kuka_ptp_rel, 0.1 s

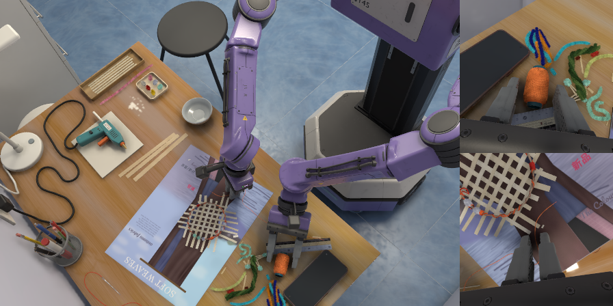R joints 88 -2 64 45 75 76 43, 647 -20 17, 20 -5 -98, -27 -96 0, 14. L joints 92 19 53 75 24 76 94, 682 198 21, 65 40 -64, 53 -85 0, 50. Torso joints 654. Camera 866 398 1103, -24 -41 -88, -73 67 -12

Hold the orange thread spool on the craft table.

R: PTP_REL {A1 0.00, A2 0.01, A3 -0.01, A4 0.04, A5 -0.03, A6 -0.03, A7 0.06}
